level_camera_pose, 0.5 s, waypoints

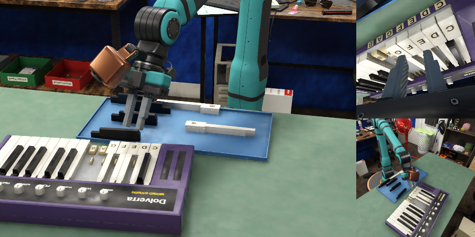R -104 572 1019, -24 84 -48, 89 0 -46, 22. Camera 660, 0 48 88, 100 1 0
R474643505476584452589500454022

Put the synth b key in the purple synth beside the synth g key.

R493643530451585480539500408022
